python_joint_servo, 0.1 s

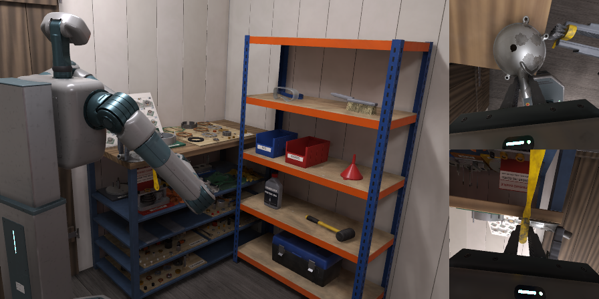R joints 30 29 -52 103 -87 23 -52, 596 66 890, 35 93 -11, -94 35 0, 21. L joints 103 35 -121 121 -93 65 85, 501 168 887, 0 1 -100, 2 -100 -1, 26. Torso joints 709. Base. Camera -822 -1152 1470, 84 47 -28, 50 -86 4
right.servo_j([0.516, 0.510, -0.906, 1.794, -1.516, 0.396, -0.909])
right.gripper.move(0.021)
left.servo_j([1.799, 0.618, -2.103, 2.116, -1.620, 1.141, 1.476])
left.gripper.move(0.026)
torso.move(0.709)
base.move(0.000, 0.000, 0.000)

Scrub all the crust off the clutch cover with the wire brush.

right.servo_j([0.480, 0.492, -0.884, 1.760, -1.450, 0.409, -1.016])
right.gripper.move(0.000)
left.servo_j([1.797, 0.619, -2.101, 2.117, -1.618, 1.136, 1.459])
left.gripper.move(0.001)
